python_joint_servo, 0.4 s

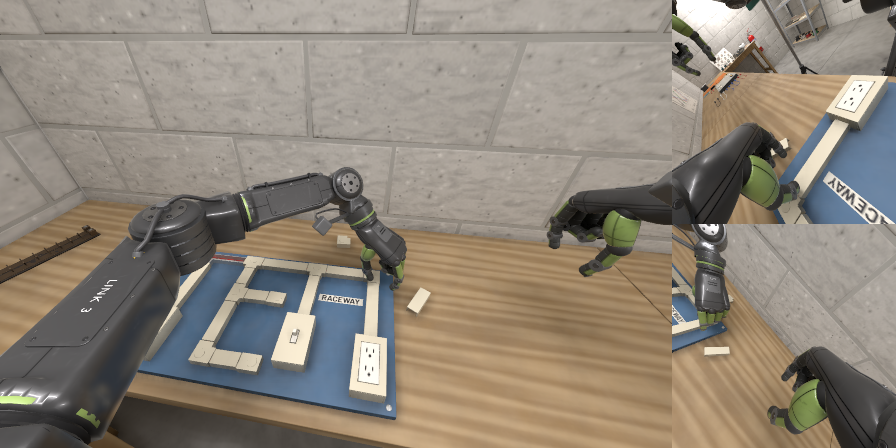R joints 124 73 -98 115 92 -74 27, 443 -292 231, 1 0 -100, 96 29 1, 25, tips 15 19 125, 15 75 125, 6 43 74, -10 40 66, -21 39 59. L joints 89 15 -91 66 126 -72 -70, 495 -26 64, -3 -4 -100, 40 92 -5, 23, tips 15 -20 124, 15 -73 125, 7 -43 74, -10 -40 66, -21 -39 59. Torso joints 374. Base. Camera 109 12 498, 79 13 -60, 16 -99 0
right.servo_j([2.165, 1.274, -1.712, 2.015, 1.614, -1.299, 0.479])
right.gripper.move(0.025)
right.move_thumb(0.015, 0.019, 0.125)
right.move_index(0.015, 0.075, 0.125)
right.move_middle(0.006, 0.043, 0.074)
right.move_ring(-0.010, 0.040, 0.066)
right.move_little(-0.021, 0.039, 0.059)
left.servo_j([1.547, 0.269, -1.587, 1.145, 2.204, -1.262, -1.216])
left.gripper.move(0.023)
left.move_thumb(0.015, -0.020, 0.124)
left.move_index(0.015, -0.073, 0.125)
left.move_middle(0.007, -0.043, 0.074)
left.move_ring(-0.010, -0.040, 0.066)
left.move_little(-0.021, -0.039, 0.059)
torso.move(0.374)
base.move(0.000, 0.000, 0.000)

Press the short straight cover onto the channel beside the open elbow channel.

right.servo_j([2.170, 1.267, -1.709, 2.012, 1.618, -1.306, 0.483])
right.move_thumb(0.015, 0.019, 0.124)
right.move_index(0.015, 0.074, 0.125)
right.move_middle(0.006, 0.044, 0.074)
right.move_ring(-0.010, 0.040, 0.065)
left.servo_j([1.514, -0.033, -1.569, 0.817, 2.202, -1.332, -1.338])
left.move_middle(0.007, -0.044, 0.073)
torso.move(0.371)
